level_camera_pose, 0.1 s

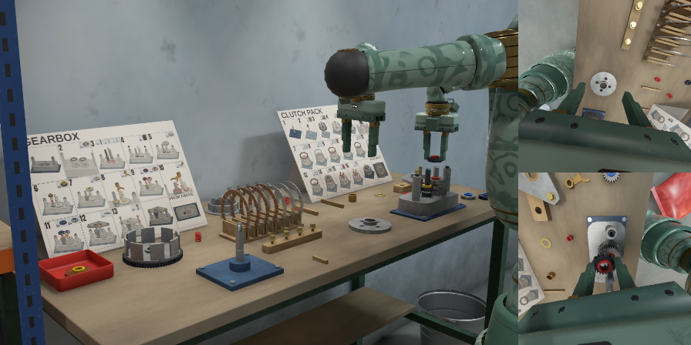R 502 312 1611, 1 100 -1, 81 -1 -59, 35. L 242 249 1369, -1 100 0, -66 -1 75, 67. Base. Camera 466, 0 22 98, 100 0 0
R625578653501600499581499441035 L560562592499600500434499575067 B500500500

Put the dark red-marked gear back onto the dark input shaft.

R619578644501600499581499441000
